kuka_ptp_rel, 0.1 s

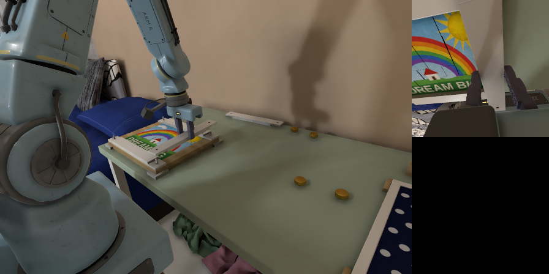R joints -18 26 3 131 -10 26 13, 410 129 75, 0 0 -100, 6 -100 0, 35. Torso joints 472. Base. Camera 46 -381 341, 60 67 -42, 71 -70 -10

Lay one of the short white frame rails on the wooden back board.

PTP_REL {A1 -0.20, A2 0.87, A3 -0.24, A4 0.27, A5 0.51, A6 -1.29, A7 0.82}
GRIP(25.3)
